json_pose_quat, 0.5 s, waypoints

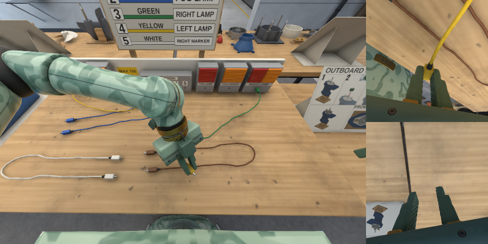R 323 -468 125, 14 3 -99, -20 98 0, 30. L 302 -19 68, -39 -30 -87, 61 -80 0, 13. Base. Head 0 53. Camera 192 -1 426, 60 0 -80, 0 -100 0
{"right": {"position": [0.323, -0.468, 0.125], "rotation": [0.072, -0.101, 0.992, 0.006], "gripper": 0.030}, "left": {"position": [0.302, -0.019, 0.068], "rotation": [0.082, 0.917, 0.309, -0.238], "gripper": 0.013}, "base": [0.000, 0.000, 0.000], "head": [-0.001, 0.931]}

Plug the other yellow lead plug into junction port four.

{"right": {"position": [0.323, -0.468, 0.126]}, "left": {"position": [0.385, -0.010, 0.086], "rotation": [0.147, 0.793, 0.555, -0.206], "gripper": 0.000}}
